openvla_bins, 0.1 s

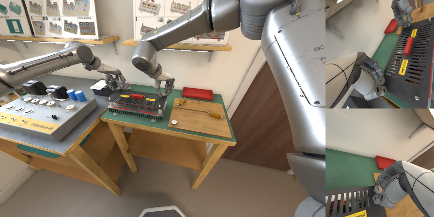R 5 -80 585, -1 75 66, 77 -41 48, 27, tips 15 30 134, 25 73 135, 7 73 135, -11 44 64. L -265 -121 632, -1 75 66, -79 39 -47, 28, tips 15 -30 134, 26 -73 136, 6 -74 135, -10 -43 65. Base. Head -5 41. Camera 421, 0 -76 -65

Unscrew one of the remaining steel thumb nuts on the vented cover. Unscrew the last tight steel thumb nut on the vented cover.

127 128 128 128 152 148 48 128 128 128 128 128 128 128 127 128 128 128 128 128 128 129 129 152 148 48 128 128 128 128 128 128 128 128 128 128 128 128 128 128 128 128 128
